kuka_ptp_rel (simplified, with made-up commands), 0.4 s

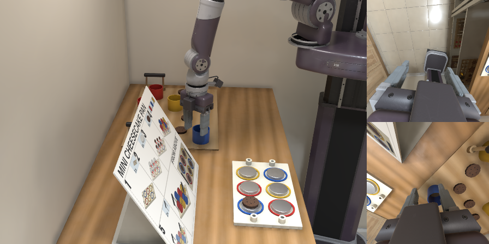R joints 50 57 5 105 2 14 -30, 313 -484 943, 1 1 -100, -37 -93 -1, 53. L joints 4 25 18 103 0 34 -4, 442 212 1093, 0 0 -100, 0 -100 0, 94. Torso joints 865. Base. Camera 1437 -150 1594, -84 -28 -47, -32 95 0

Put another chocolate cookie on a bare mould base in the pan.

R: PTP_REL {A1 12.35, A2 1.59, A3 -0.65, A4 -3.87, A5 -0.09, A6 2.93, A7 -12.27}
L: PTP_REL {A1 0.03, A2 0.12, A3 -0.03, A4 -0.13, A5 0.01, A6 0.06, A7 -0.04}
